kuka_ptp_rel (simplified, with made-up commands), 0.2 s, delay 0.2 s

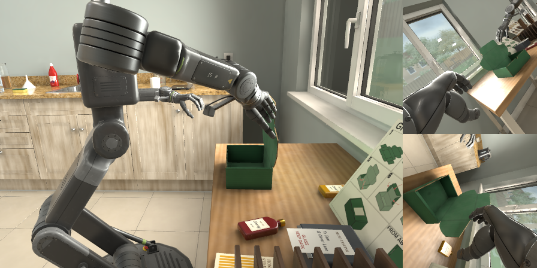R joints 65 99 -83 122 106 -19 -71, 398 -369 992, 59 -12 -80, 37 92 13, 81, tips 15 -1 124, 21 95 126, 4 95 126, -12 95 122, -28 96 106. L joints -13 50 4 103 127 -48 -83, 392 271 912, 39 -55 -74, -43 61 -67, 51, tips 15 -14 125, 21 -80 125, 4 -80 125, -12 -80 122, -27 -82 109. Torso joints 338. Base. Camera -43 -1037 1216, 32 90 -29, 94 -34 -3

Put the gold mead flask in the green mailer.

R: PTP_REL {A1 -0.91, A2 -6.54, A3 -0.12, A4 -9.16, A5 5.84, A6 -0.97, A7 -7.60}
R: GRIP(80.8)
L: PTP_REL {A1 -0.11, A2 0.01, A3 0.08, A4 0.09, A5 0.02, A6 0.02, A7 -0.02}
L: GRIP(51.1)
